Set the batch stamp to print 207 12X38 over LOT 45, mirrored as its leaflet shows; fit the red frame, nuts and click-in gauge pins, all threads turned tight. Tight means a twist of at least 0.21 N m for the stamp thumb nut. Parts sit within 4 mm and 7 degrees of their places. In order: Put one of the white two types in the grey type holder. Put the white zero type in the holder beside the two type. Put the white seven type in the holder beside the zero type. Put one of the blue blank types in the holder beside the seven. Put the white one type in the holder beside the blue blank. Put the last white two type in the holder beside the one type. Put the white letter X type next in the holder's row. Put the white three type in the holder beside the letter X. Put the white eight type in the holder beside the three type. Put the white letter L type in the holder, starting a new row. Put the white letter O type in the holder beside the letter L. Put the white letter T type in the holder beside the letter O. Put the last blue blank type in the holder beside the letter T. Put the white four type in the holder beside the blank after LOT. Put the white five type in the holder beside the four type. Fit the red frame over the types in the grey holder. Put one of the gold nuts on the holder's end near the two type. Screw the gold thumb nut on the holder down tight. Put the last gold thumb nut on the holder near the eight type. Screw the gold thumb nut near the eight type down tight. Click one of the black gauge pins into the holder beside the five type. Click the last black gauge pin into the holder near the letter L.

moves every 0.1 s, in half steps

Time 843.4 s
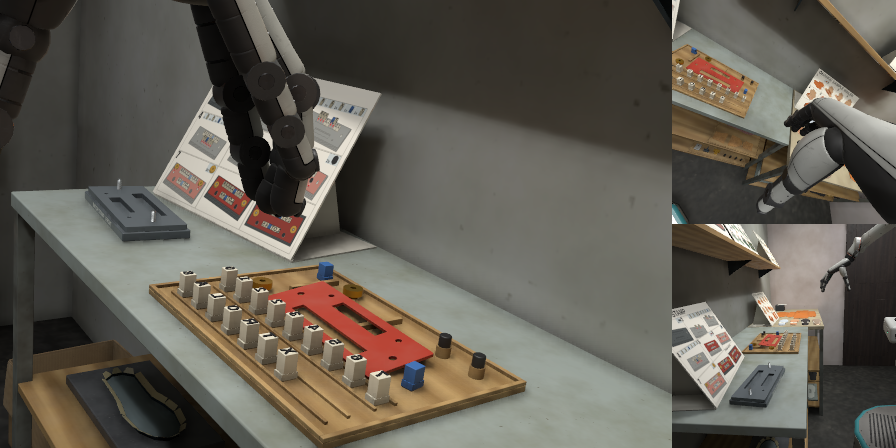C516 R470530357499600500593501537136t521485675i530648677m506649678r482650673l460647646e348436370

Rt505500500i500499500m500498500r500498500l500499501
Rt507506501i501502499m500484501r500488502l499490505
Rt504520504i501485504m499484501r498484503l496487507
Rt500536505i502484504m498488502r495484502l496486506
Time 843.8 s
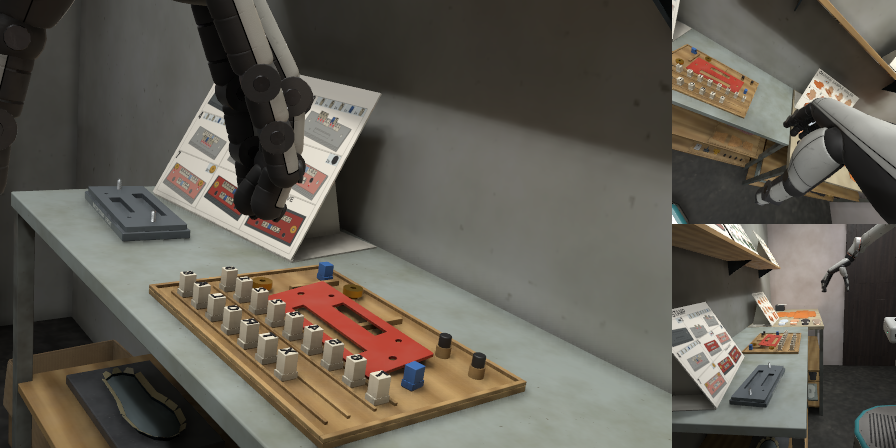C516 R470530357499600500593501537118t527498678i531640679m505634679r481636675l457636652e348436370

Rt500535503i502484503m499485499r495484501l497486505
Rt501530500i500484502m501485499r497484501l497486504
Rt502520498i499484501m502485498r500485500l498486503
Rt501513498i499484501m502485498r501485499l499486503
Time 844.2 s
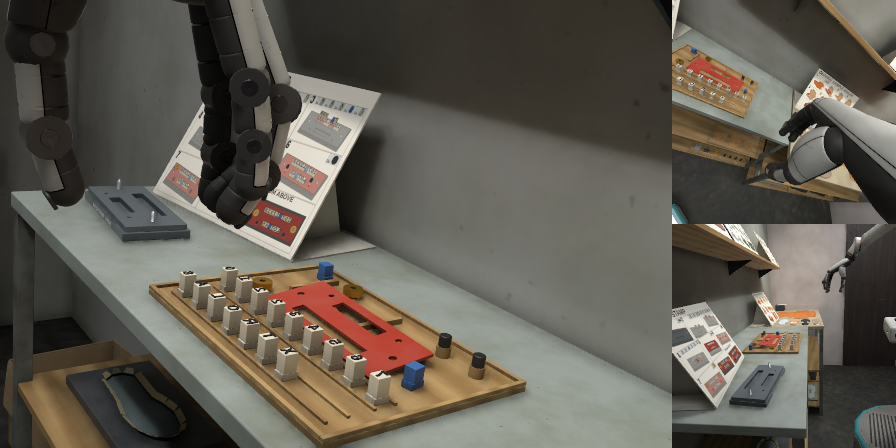C516 R470530357499600500593501537060t528536679i531618682m506616678r477615676l454617657e348436370

Rt501509498i499484500m501485497r502485498l499486502
Rt501506498i499484499m500486496r502485498l501486501
Ri499486499m500486496r502486497l503487500
Ri500490498m500486495r502486496l504487500
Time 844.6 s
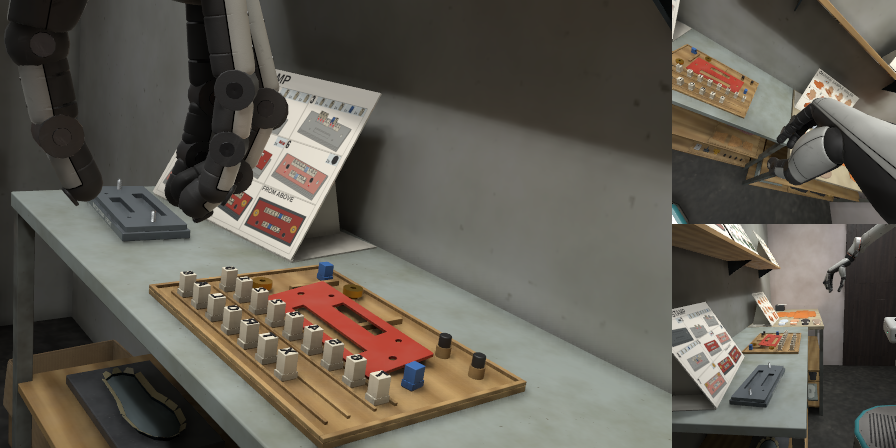C516 R470530357499600500593501537035t529543677i530600681m506599673r479598673l455601659e348436370

Ri500493498m500487494r502486496l505488499
Ri500495498m500487494r502486495l505488498
R500502500i500495498m500488493r502487494l505488498
R500512500m501488493r502487494l505488497e500514500
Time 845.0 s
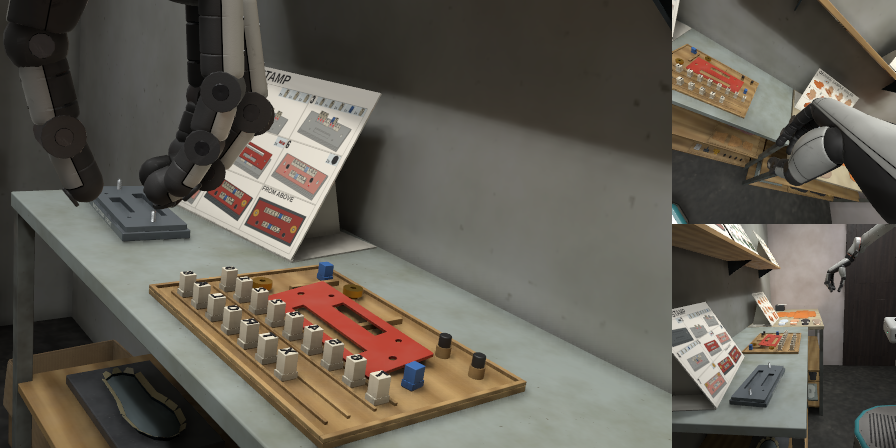C516 R470531357499600500593501537020t529544677i530591678m506579664r482577665l462582657e348436370

R500526500m501489492r502488493l505488496e500528500
R498538499m500489492r502488493l505489496e500540500
R498546499m500490491r501488492l504489495e500542500
R500554500m500490491r501489492l504489495e503544499
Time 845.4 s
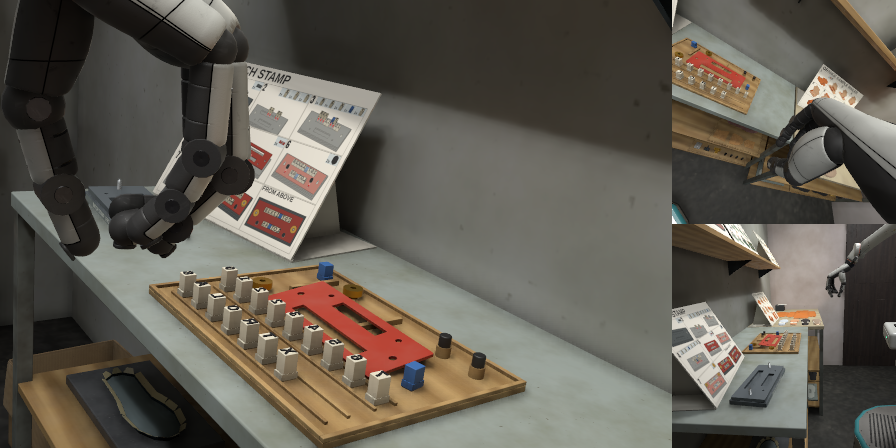C516 R470540357499600500593501537012t529544677i530590678m507565653r484561656l467566650e348444370

R500548500m500491491r502489491l504489494e503542499
R499540502m500491490r502490491l505490494e500540500
R499536502m500492490r501491491l505490493e497540501
R500538500m501492490r501491490l505491493e500540500
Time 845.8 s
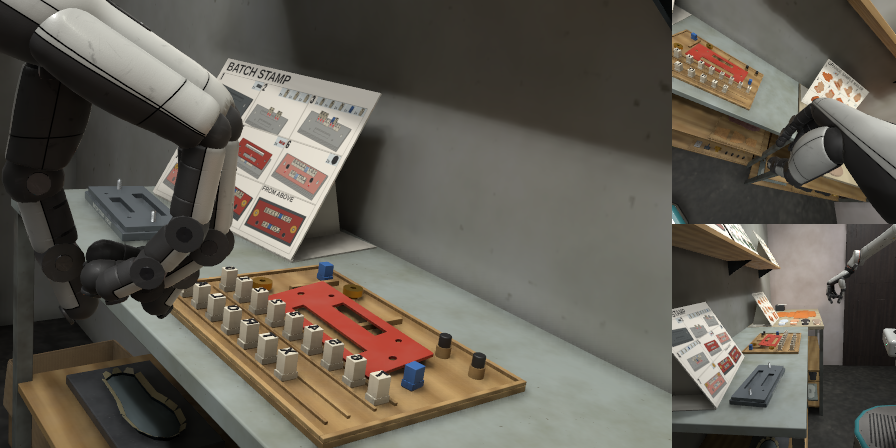C516 R470549357499600500593501537007t529544677i530590678m507554641r487549645l471555644e348453370

R498540499m500493490r501492490l505491492e500540500
R498540499m500494489r501492490l505493493e500540500
R500538500m500494489r501493489l505495494e500540500
R500538500m500495489r501493489l505497495e500542500
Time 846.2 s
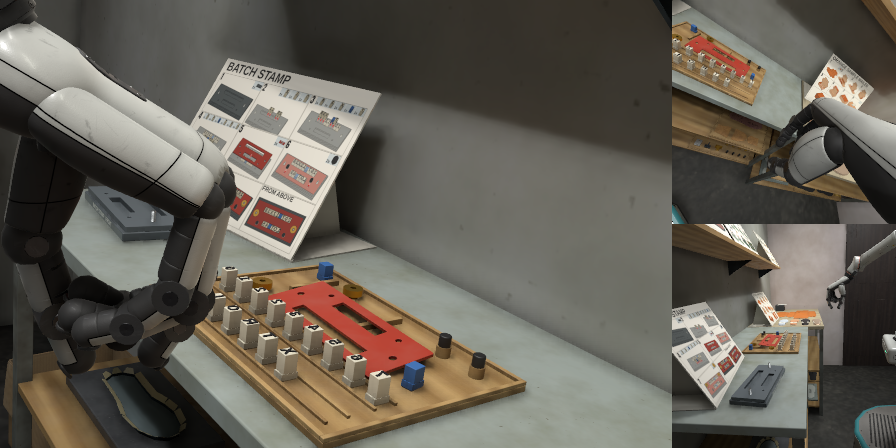C516 R470559357499600500593501537002t529544677i530590678m507544625r488538631l473543634e348462370

R500540500m500495489r501494489l504498496e500542500
R500540500m500497490r500495490l504499496e500542500
R500536500m500499492r500497492l504500497e497542501
R499526502m500501494r500499494l504500497e495540502
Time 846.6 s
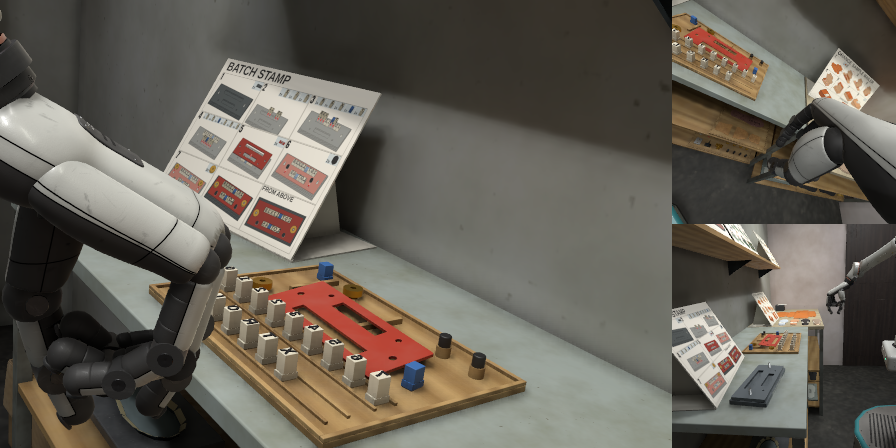C516 R470567357499600500593501537001t529543677i530590678m507541613r489533620l474540628e348471370

R497514501m500501495r500500494l505501497e496526503
R498504499m500502496r500500495l504501497
Rm500502496r500500495l504501497
Rm500502496r500500495l504500496
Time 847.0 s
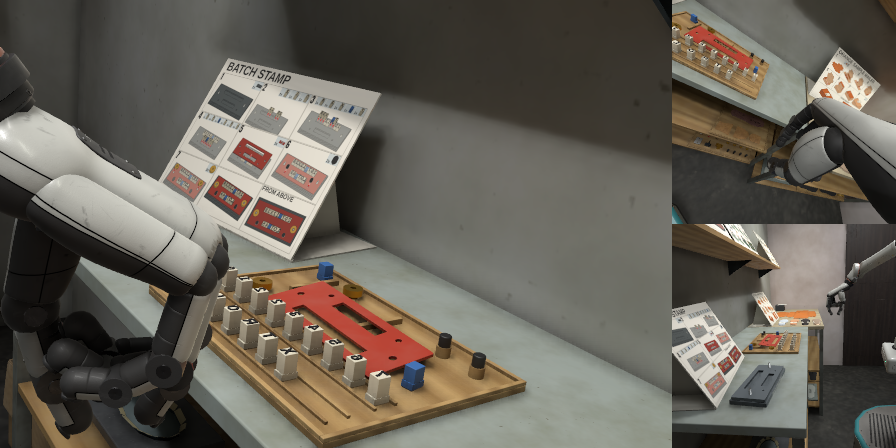C516 R470568357499600500593501537002t529543677i530590678m507544607r489534614l474539623e347474370

Rm500502496r499500495l504500496
R500500500m500502496r499501495l504500496
Rm500503496r499501496l504500496 B501502501
Rm500503497r500501496l504501496 B505508503
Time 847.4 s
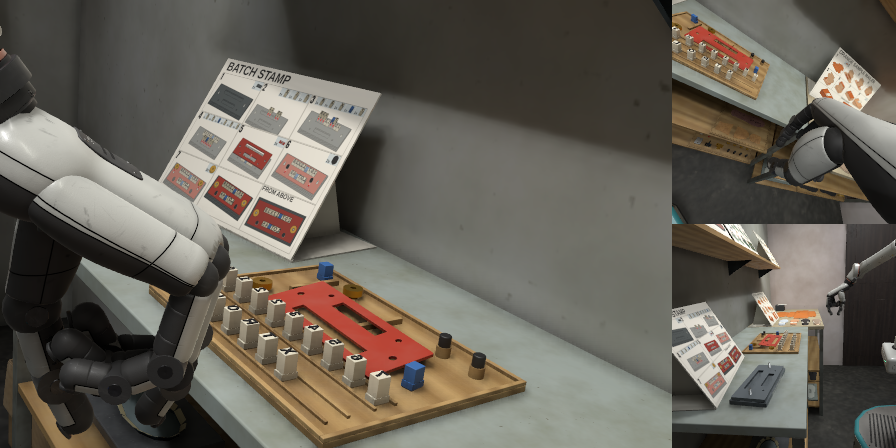C516 R470568358499600500593501537004t529543677i530590678m507547601r489535608l474538618e348474370

Rm500503497r500501496l504501496 B510516506
Rm500503497r500502496l504501496 B514525509
Rm500503496r499502496l504500495 B518533512
Rm500503496r499502496l504500495 B523541515
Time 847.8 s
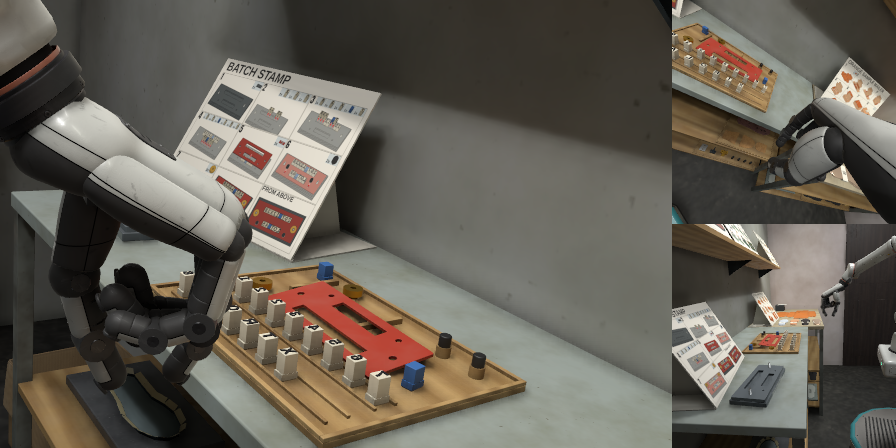C516 R472568375499600501592501540006t529543677i530590678m507551597r489538602l474538613e349474382

Rm500503497r499502496l504500495 B527546517
Rm500503497r499502496l504501495 B529550519
Rm500503497r499502497l504501496 B531555520
Rm500503497r499502497l503501496 B532558521
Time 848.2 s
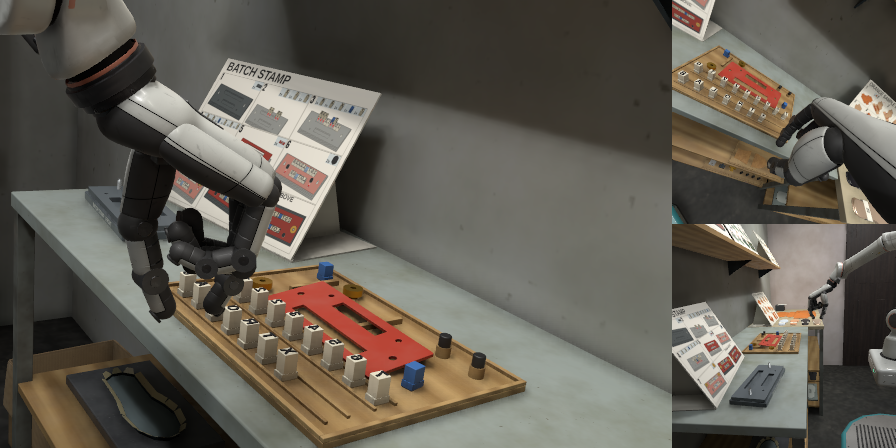C516 R474568409499600500589501546008t529543677i530590678m507555592r488540597l475538608e351474407

Rm500503498r499502497l503501496 B534560522
Rr499503497l503501496 B534560522
Rr499503497l503501495 B532558522
Rr499503497l503501495 B530554521
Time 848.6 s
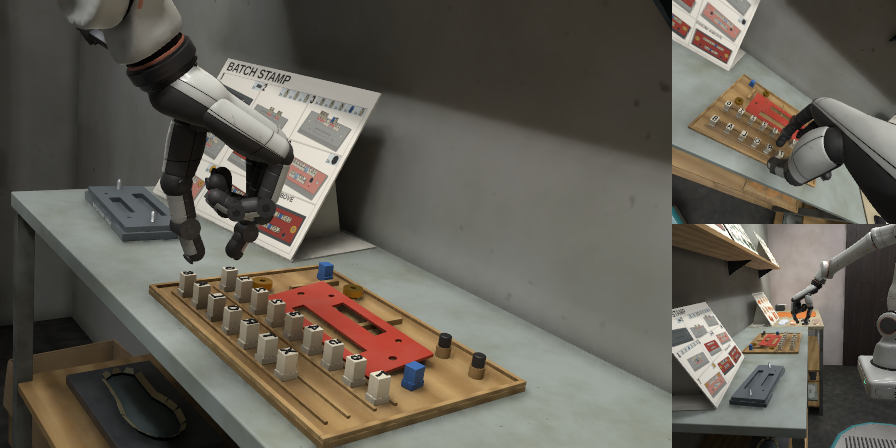C516 R474568443499600500586501551009t529543677i530590678m507557591r488544593l474539604e351474437

Rr499503497l503501496 B529550519
Rr499503497l503501496 B527546517
Rr499503497l502501496 B523541515
Rr499503497l502501496 B518533512
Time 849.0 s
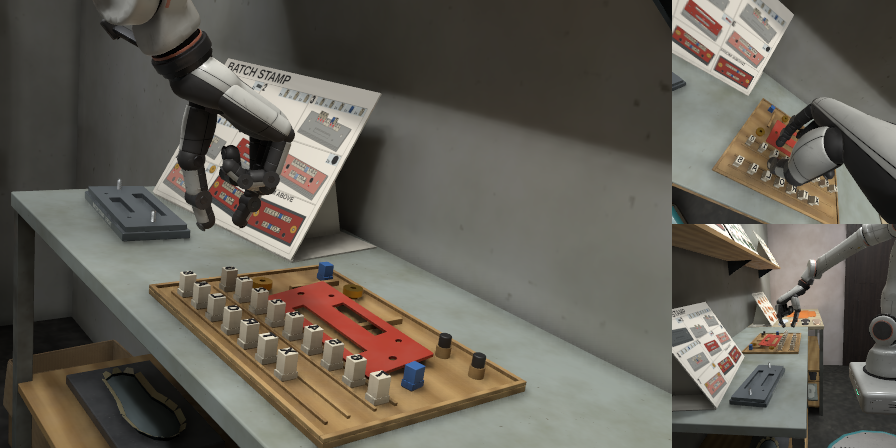C516 R472568476499600500583501556009t529543677i530590678m507558591r487548588l474540598e350474461

Rr499503497l502502496 B514525509
Rr499503497l502502496 B510517506
Rr499503498l502502496 B505508503
Rr500503498l502502496
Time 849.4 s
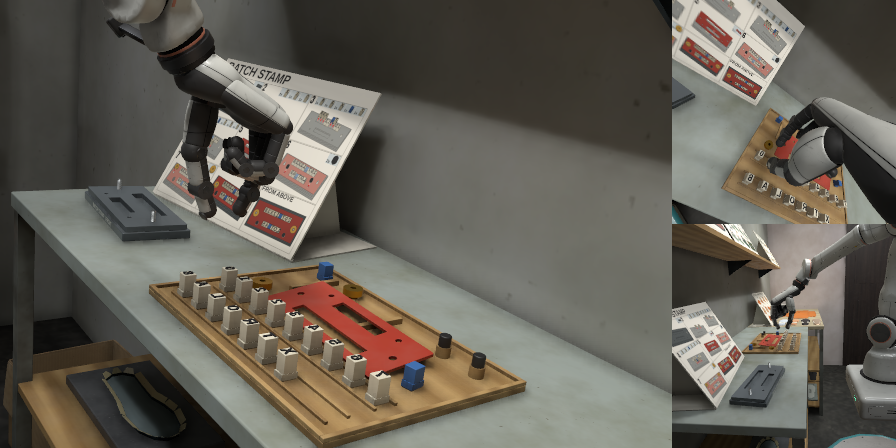C516 R471568485499600500582501557009t529543677i530590678m507558591r486552584l474542593e349474470

Rr500502499l502502496
Rl501502496
Rl501502496
Rl501502496
Rl501502496
hold
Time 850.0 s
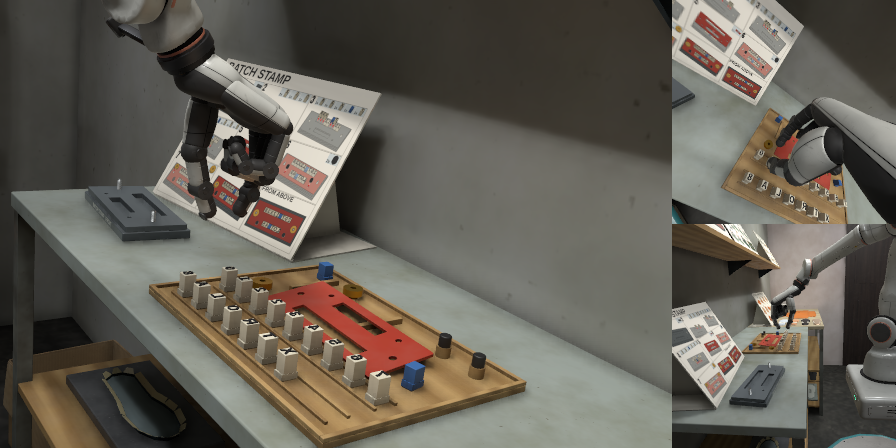C516 R471568484499600500582501557009t529543677i530590678m507558591r486554583l472546586e349474470

Rl501502497
Rl501502497
Rl501502497
R514504491l500502497
R536512478l500502497
R562524464500498500500l500503497
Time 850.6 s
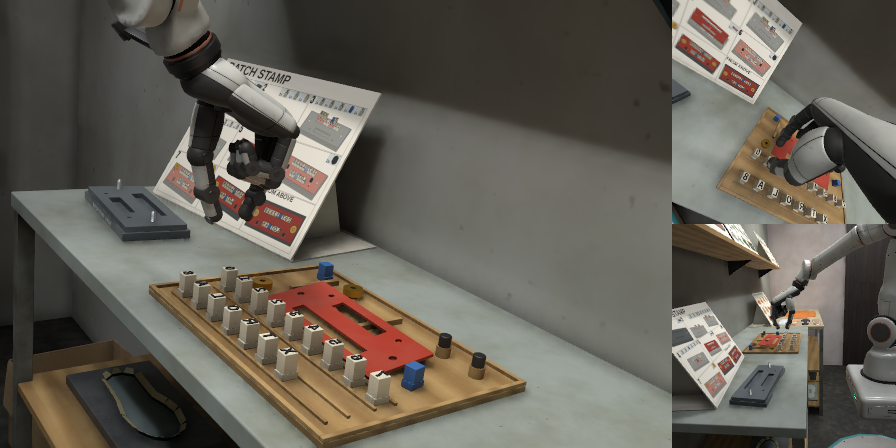C516 R475569482499600500582501557009t529543677i530590678m507558591r486554583l471549582e353474470

R578534455500496497500
R563542463l500503498
R532544480l500503498
R508530494l500502498
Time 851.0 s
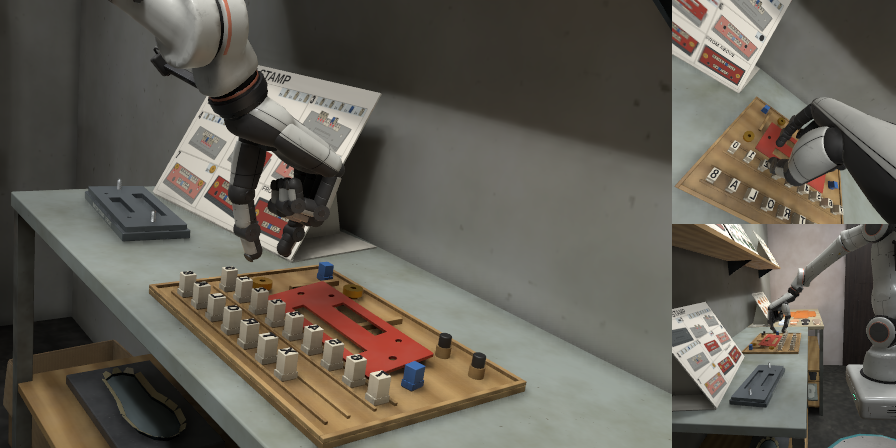C516 R488578475499600500581501559009t529543677i530590678m507558591r486554583l470553578e370475467

R499512499
R497500500
hold
hold
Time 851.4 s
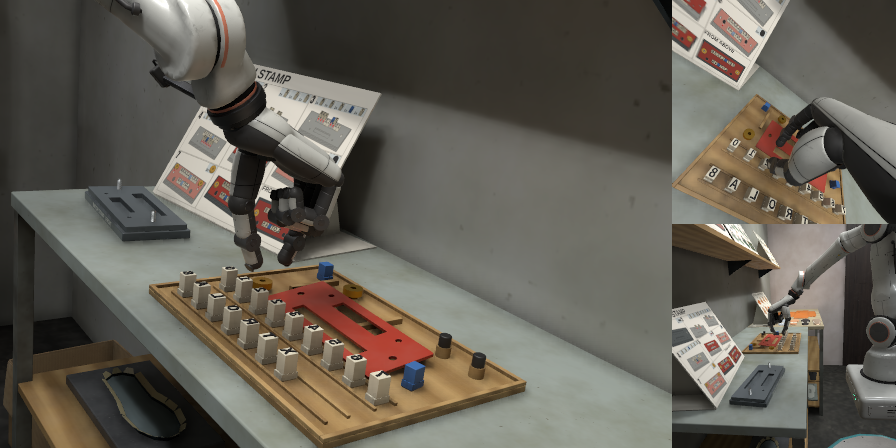C516 R488580475500600500581500558009t529543677i530590678m507558591r486554583l470553578e370475467

hold
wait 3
R494512495
R488526489500502500500
R488536489
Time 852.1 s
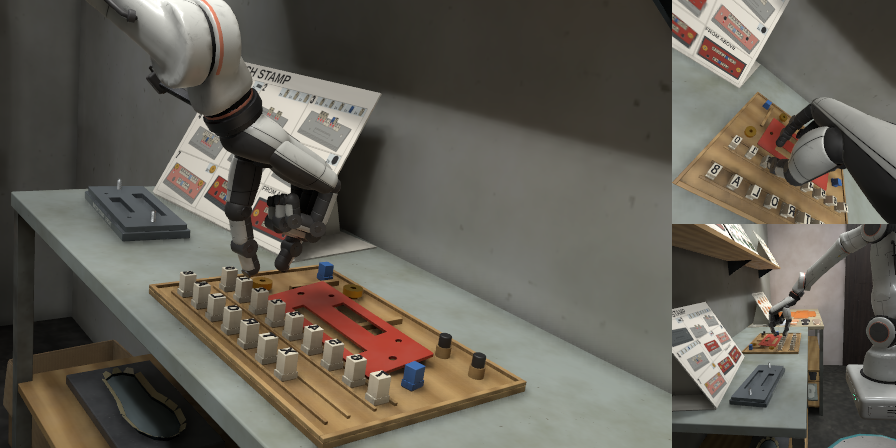C516 R487582474500600500581500558009t529543677i530590678m507558591r486554583l470553578e370475467

R490536491
R494534495
R497528497
R500516500
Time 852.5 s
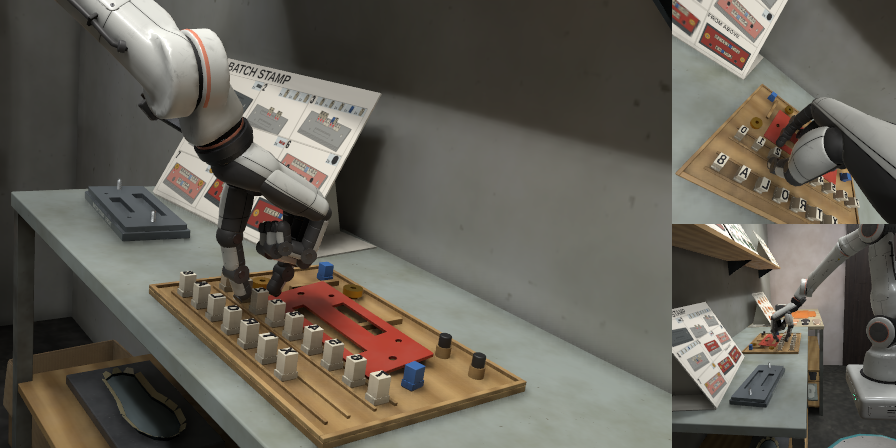C516 R485590473500600500582500558009t529543677i530590678m507558591r486554583l470553578e373475466

hold
hold
hold
Rt500506500i500493500
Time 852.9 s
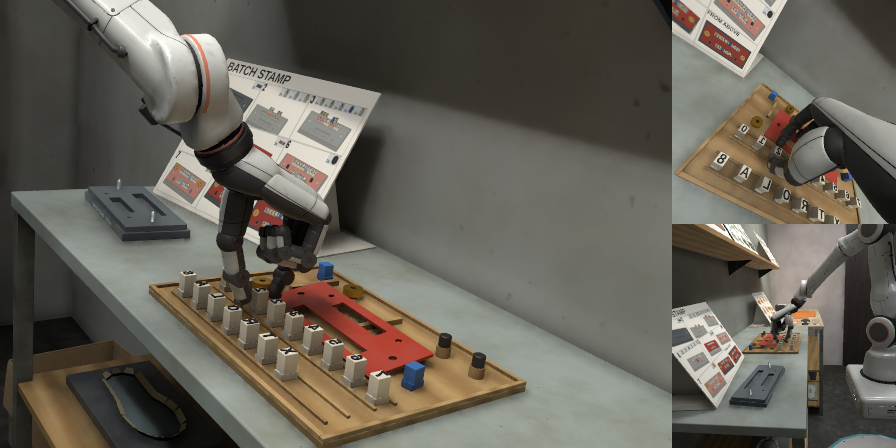C516 R486591473500600500582500558009t529543677i530590678m507558591r486554583l470553578e373475466

hold
hold
hold
Rt499502501i499497500
Rt499503500i499496499
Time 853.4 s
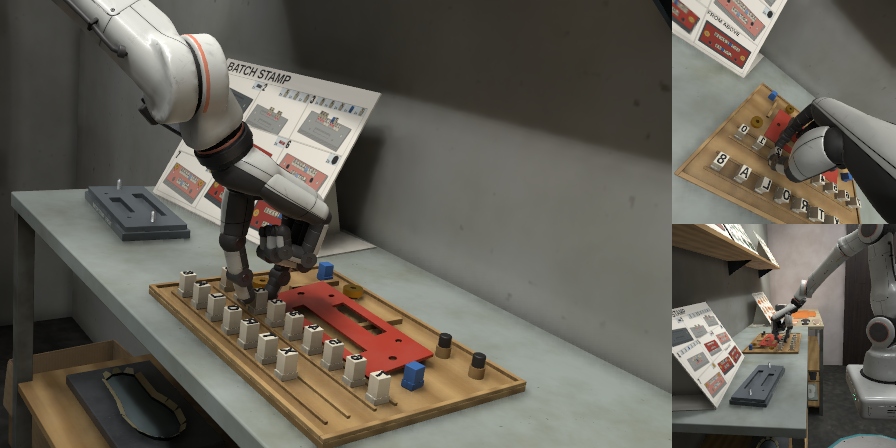C516 R486591473500600500582500558001t529548677i530584678m507558591r486554583l470553578e373475466

Rt498504500i498495499
R499500499t499504499i499494498
Rt500505498
Rt502505497i501494498
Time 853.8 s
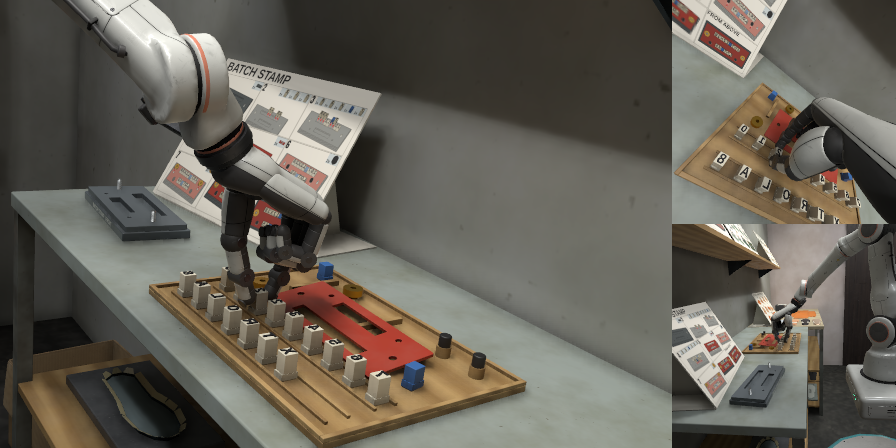C516 R486591472500600500582500558000t528549678i529582678m507558591r486554583l470553578e373475466

hold
hold
R497470500
R495442506
